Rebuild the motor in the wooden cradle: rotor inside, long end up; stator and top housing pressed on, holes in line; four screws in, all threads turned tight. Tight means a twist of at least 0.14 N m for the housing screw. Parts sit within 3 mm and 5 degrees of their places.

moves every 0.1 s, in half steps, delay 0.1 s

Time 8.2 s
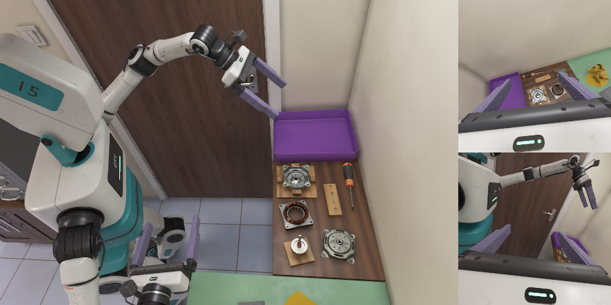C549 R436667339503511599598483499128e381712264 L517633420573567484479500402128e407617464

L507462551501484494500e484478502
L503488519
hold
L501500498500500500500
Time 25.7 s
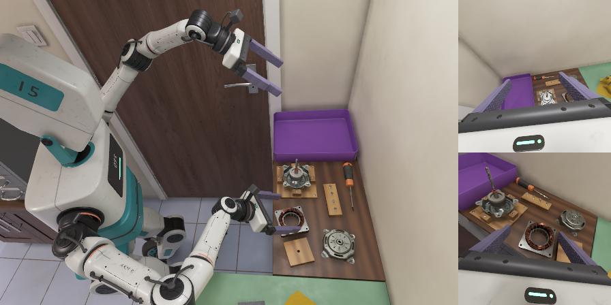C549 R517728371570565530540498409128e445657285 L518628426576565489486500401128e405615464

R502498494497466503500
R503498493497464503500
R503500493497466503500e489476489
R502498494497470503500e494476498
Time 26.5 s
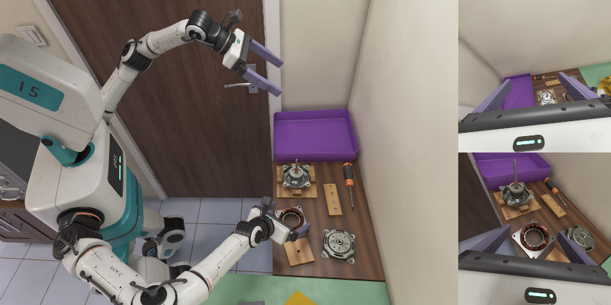C549 R519727368548568555578496437128e441650281 L518628427576565489486500401128e405615464

R499502493497470503500
R499502491497468503500
R499500491497464503500
R501500492497464503500
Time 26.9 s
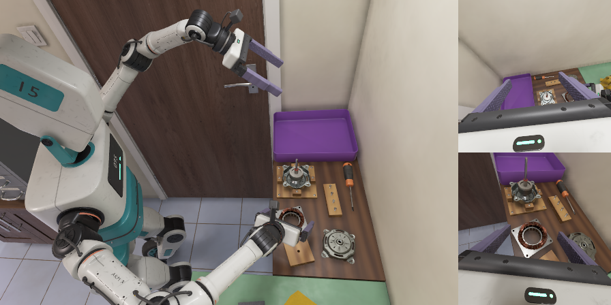C549 R519728366533571562590497456128e441660279 L518628426576565489486500401128e405615464

R501500492497464501500
R499502491497464501500
R500502489497464503500
R500502489497466503500
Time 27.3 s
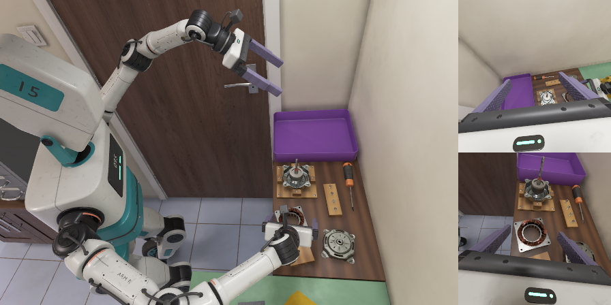C549 R519728364513573568598498483128e446665286 L518628426576565489486500401128e405615464

R500502489495466502500
R500502489496468500500
R502500490497474501500
R501500492497482501500
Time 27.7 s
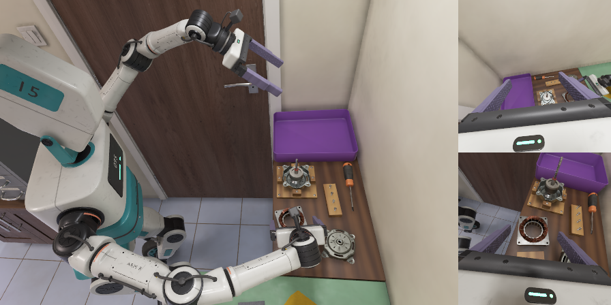C549 R520728362495574567600499508128e451667300 L518628427576565489486500401128e405615464

R500500496497490501500
hold
hold
R500502500500500500500
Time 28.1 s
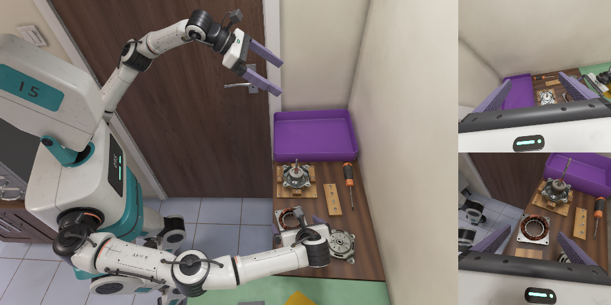C549 R520728361490575566599500515128e453668304 L518628426576565489486500401128e405615464

hold
hold
hold
hold
R501502498504500500500
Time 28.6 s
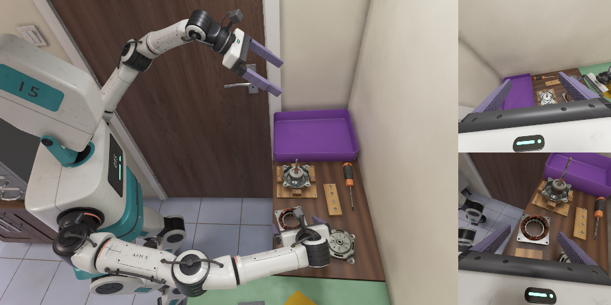C549 R520728361490575566599500515128e453668305 L518628426576565489486500401128e405615464

R502502496511500500500
R500504496516500503500
R502504496520500504500
R502504496516500503500
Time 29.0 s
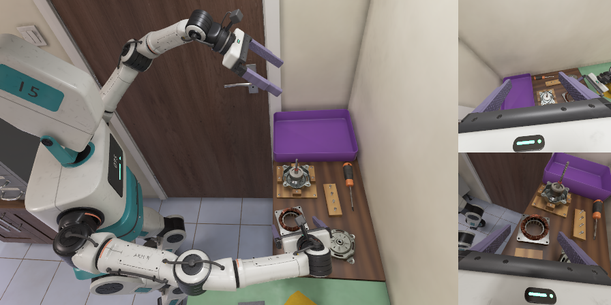C549 R520729360489567574599500515128e453672309 L518628426576565489486500401128e405615464

R498502499511500500500e505518554
R498500499506500501500
Re498502490
Re498500488
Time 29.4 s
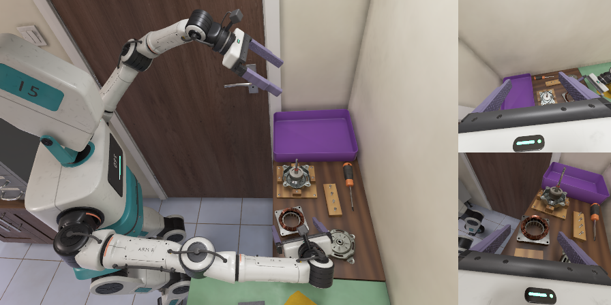C549 R520729360489562577599500515128e453674314 L518628427576565489486500401128e405615464

Re501500513
R499500502e500500504
Re496498479
hold
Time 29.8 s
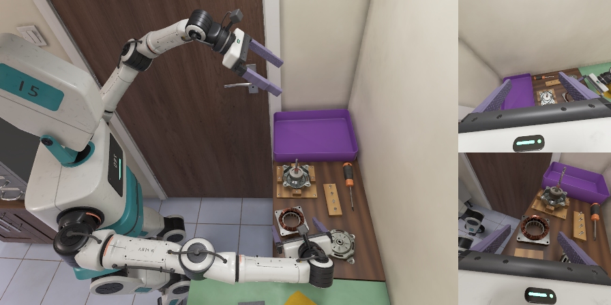C549 R519729360488562577599500515128e453674313 L518628427576565489486500401128e405615464

hold
hold
hold
hold
R501512513502500501500
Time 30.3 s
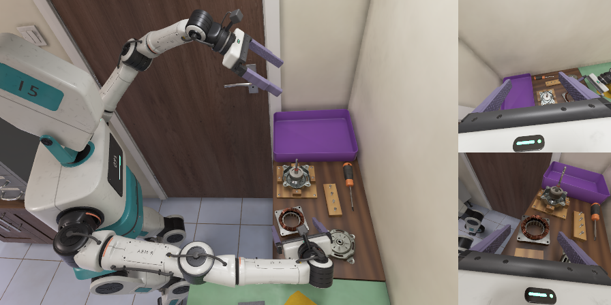C549 R519729360489562577599500515128e453674313 L518628427576565489486500401128e405615464

R499522528
R498526534
R498524530
R497524527
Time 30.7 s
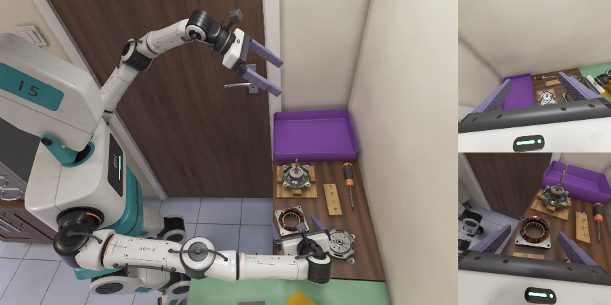C549 R519733366488562578599500515128e453677318 L518628427576565489486500401128e405615464

R499520523
R500510515e496506500
R500504504e499502493
hold
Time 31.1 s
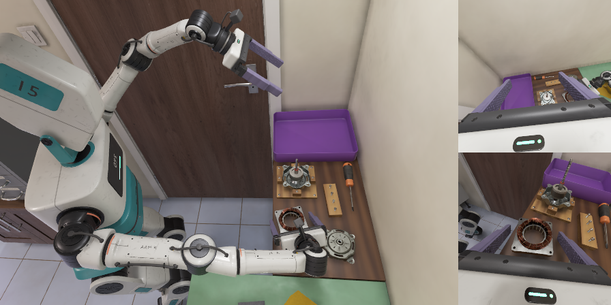C549 R519737370488562578599500515128e453678319 L518628427576565489486500401128e405615464

R500500500500500500460
R500498500500500500460
R500500500500500500460
hold
R500500500
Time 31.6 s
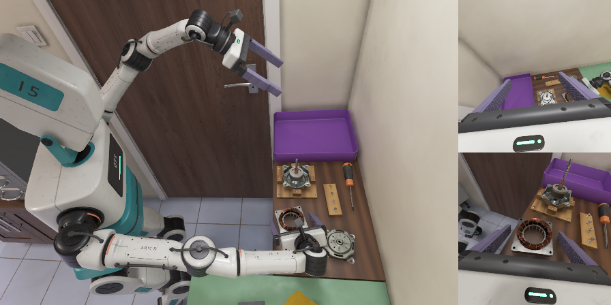C549 R519737370488562578599500515117e453678318 L518628426576565489486500401128e405615464

R500500500500500500460
R500500500500500500490
R500500500500500500490
R500500500500500500490
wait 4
R504484502500502500500
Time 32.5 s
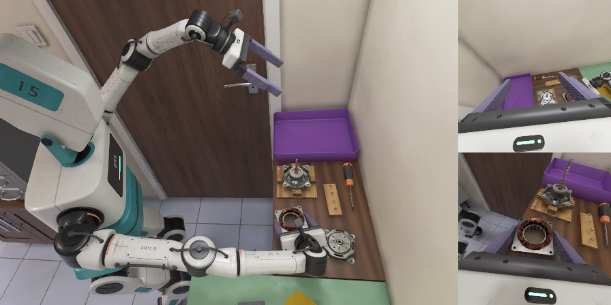C549 R518737370488562578599500515097e453678318 L518628427576565489486500401128e405615464

R504466506500506500500
R506450516501514498500e486466396
R507444520503522499500
R508438527504530500500
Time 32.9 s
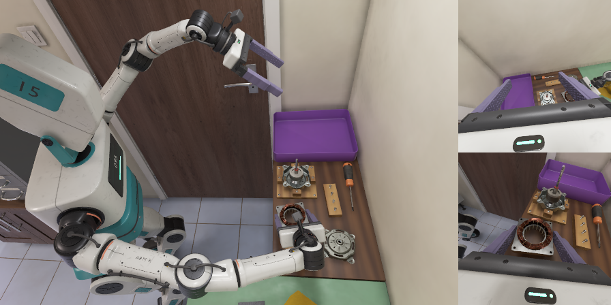C549 R520730373497563578600500504097e451673301 L518628426576565489486500401128e405615464

R513434532503534499500
R513432532503536499500
R513434532503536499500
R511436531504534502500
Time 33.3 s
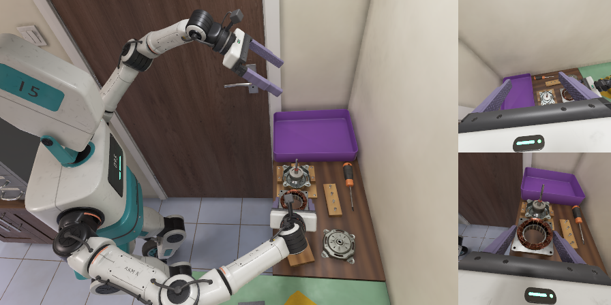C549 R522717379519563576597499477097e447664289 L518628427576565489486500401128e405615464

R511438531504534502500
R511442531502536501500
R511448531500536500500e499426513
R511454531501534498500e501414529
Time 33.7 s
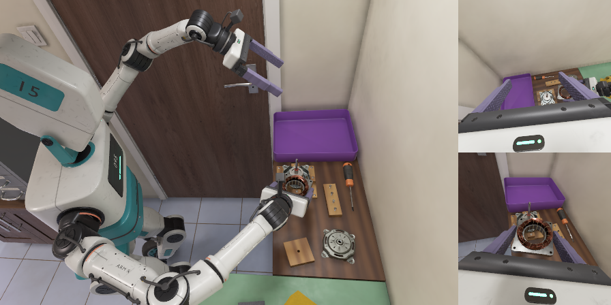C549 R525706386538563568587500451097e446650289 L518628426576565489486500401128e405615464

R509460530503534499500e501410544
R508468527502532501500e497414553
R508474523502530501500e496422561
R507478520502530501500e494434565
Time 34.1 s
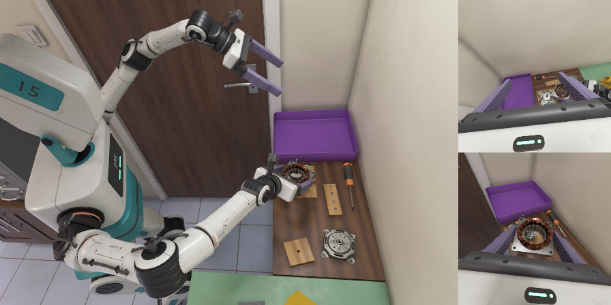C549 R527700392554562557573500432097e445631300 L518628427576565489486500401128e405615464

R506482522502530501500e496454559
R508484523502532501500e506484548
R509486525503534499500e512506538
R509488525501536498500e516516539
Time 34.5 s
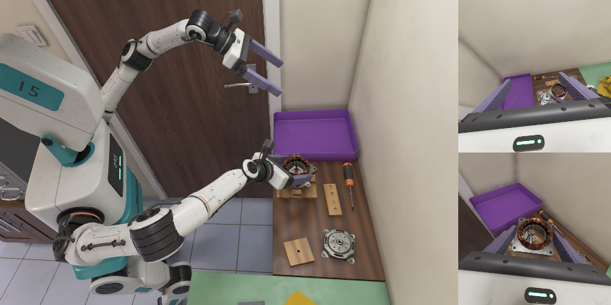C549 R529698398566563542554500416097e446626312 L518628426576565489486500401128e405615464

R507492525501536498500e518522545
R507492525503534499500e517524551
R507494525503534499500e514524558
R507494525501536498500
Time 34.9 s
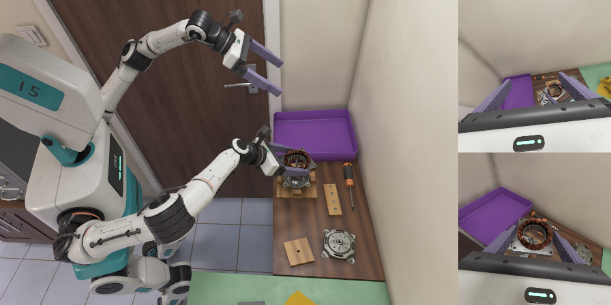C549 R530697403575562522529500404097e449631324 L518628427576565489486500401128e405615464

R504498526501536498500
R504502526501534498500
R502512525501534498500
R503524523501530498500
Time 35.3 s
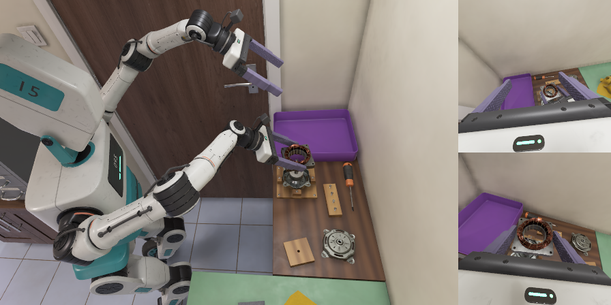C549 R532699409578562501501500400097e448636343 L518628427576565489486500401128e405615464

R501546518501520498500
R501562509501512498500
R499568502
R498560499
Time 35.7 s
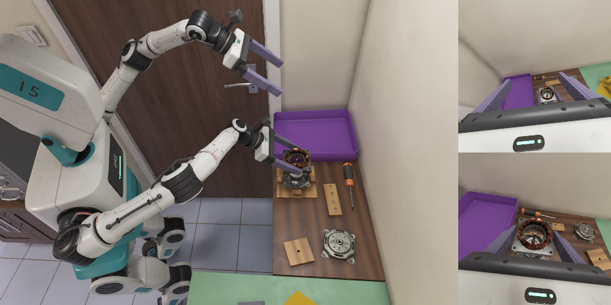C549 R532712411578562492490501401097e448646353 L518628427576565489486500401128e405615464

R498544499
R497528501e506530501
R497512501
hold
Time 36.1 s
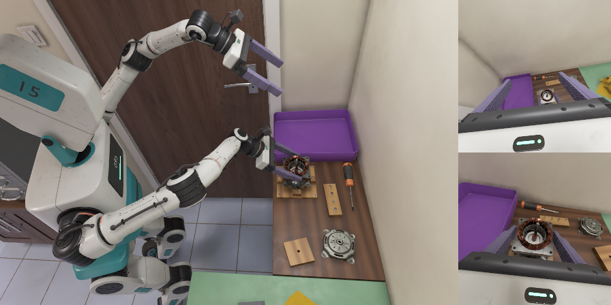C549 R532720412578562493490501400097e449652353 L518628427576565489486500401128e405615464

R500496500
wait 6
R498494499
hold
hold
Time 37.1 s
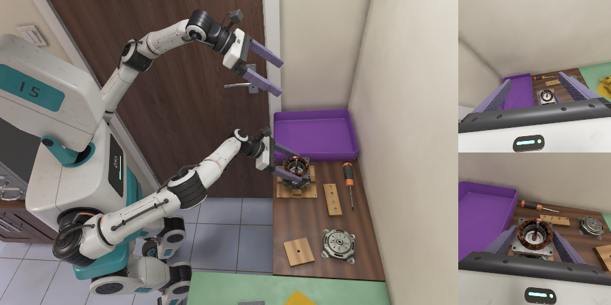C549 R532720411578562493490501400097e449652353 L518628427576565489486500401128e405615464

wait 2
R499498497499502497500
R499504497
R498506499498500499500
R500502500
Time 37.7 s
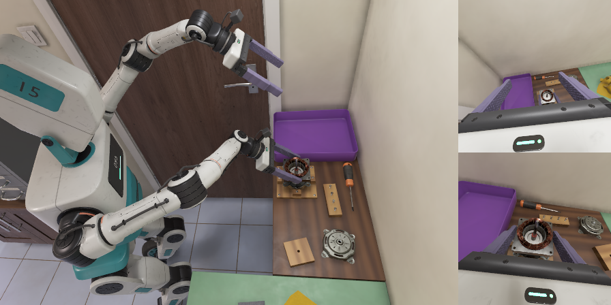C549 R532722411578562492489500401097e449653353 L518628427576565489486500401128e405615464

R500502500
R497504501
R497504501
R497502501
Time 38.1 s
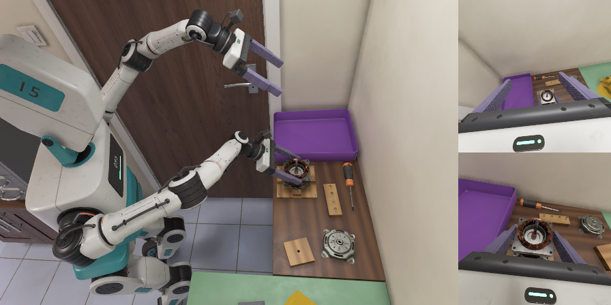C549 R532723411578562492490500401097e449654354 L518628427576565489486500401128e405615464

hold
hold
R500498500
R500506500
R497514501
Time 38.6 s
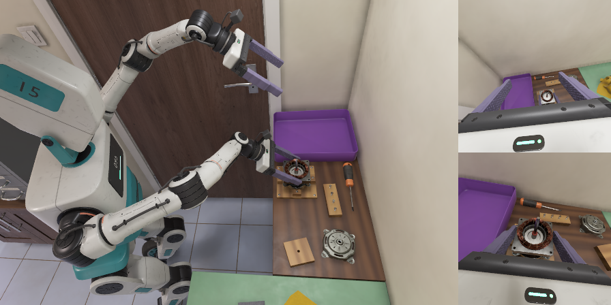C549 R532724411578562492490500401097e449655354 L518628427576565489486500401128e405615464

R497516501
R498514499
R499516497
R498522499
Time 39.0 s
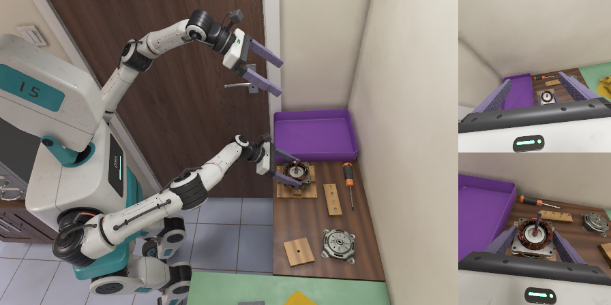C549 R532727411579561492490500401097e448657354 L518628426576565489486500401128e405615464

R498530499
R498538499
hold
hold
